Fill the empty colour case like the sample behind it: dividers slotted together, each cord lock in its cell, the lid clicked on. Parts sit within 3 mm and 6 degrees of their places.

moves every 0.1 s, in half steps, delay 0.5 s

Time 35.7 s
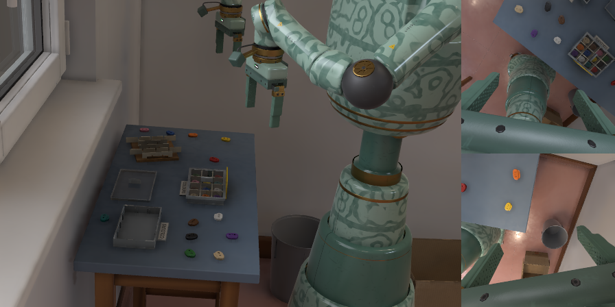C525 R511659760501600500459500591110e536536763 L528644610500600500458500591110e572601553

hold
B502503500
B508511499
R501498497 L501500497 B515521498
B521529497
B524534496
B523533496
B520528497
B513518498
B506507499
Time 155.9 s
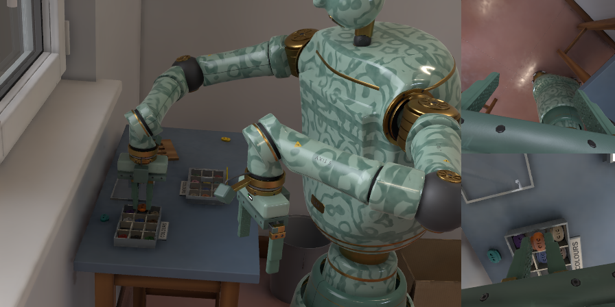C525 R464710615501600500600499500020e484647684 L525671514500600500460500592110e590622482

R501498502
R502490503498504501500
R503484508498514501500
R510482527500532500500
R521484551502552499500
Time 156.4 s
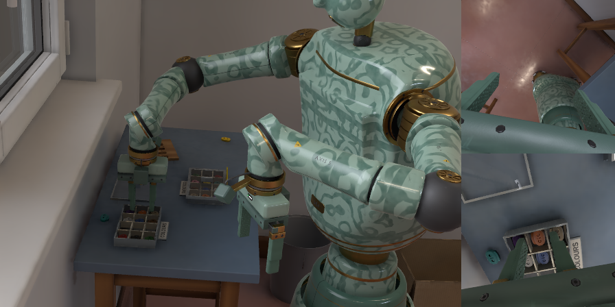C525 R465711615501600500600499500034e484648684 L525671514500600500460500592110e590622482

R533486579500566500500
R541490595500572500500
R546494606502574499500
R548494610502574499500
R547496608499572498500
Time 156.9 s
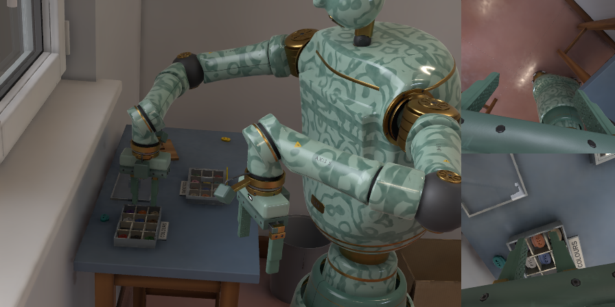C525 R467707620501600500597499477034e485645690 L525671514500600501460500592110e590622482

R546498611499572498500
R547498612502570499500
R549498614502570499500
R547500612502570499500
R547500612501570497500
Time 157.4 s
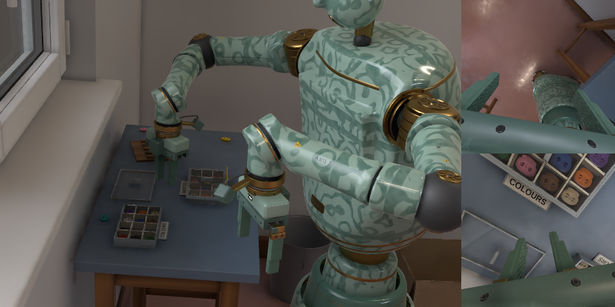C525 R477705645500600500567500425034e493640712 L525671514500600501460499592110e590622482

R547502612499568498500
R546502611500568500500e607444542
R547502612502570499500e610450533
R546504611502570499500
R545506609500570500500
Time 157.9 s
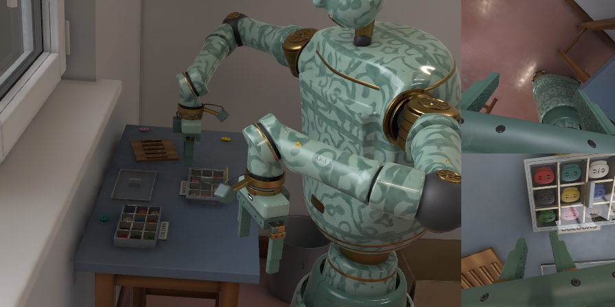C525 R489705675500600500507500400034e516629736 L525671514500600501460499592110e590622482

R545506609500572500500e592460502
R544508607502572499500e580470498
R543510601502572499500e566476495
R536514584500568500500e546484494
R527516563500558500500e528492496
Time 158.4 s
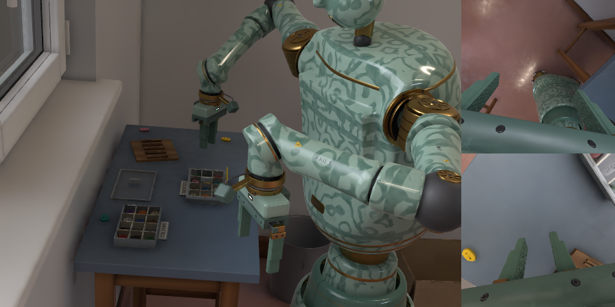C525 R502706705500600500444500417034e545615747 L525671514500600500460500592110e590622482

R515516538502540499500e509500499
R507516517502522499500
R502510503500508500500
hold
hold
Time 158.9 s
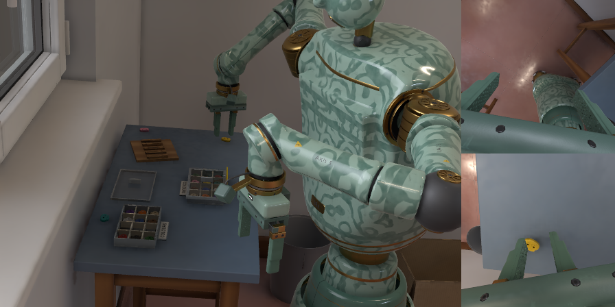C525 R512709731500600499405500469034e565607746 L526671514500600500460500592110e590622482

hold
R500500500
hold
R499500498
hold
hold
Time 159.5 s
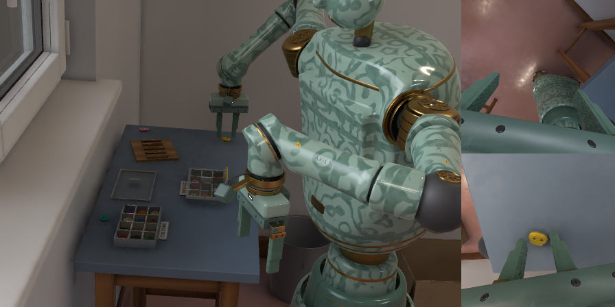C525 R514712734500600500401500483034e565607746 L525671514500600500460500592110e590622482

hold
R503494501500496500500
R503488501500486500500
R501490502501464502500
R501496502501440502500e507504500
R501500502502418499500
R501500502502404499500e506508501
R501500502500410500500
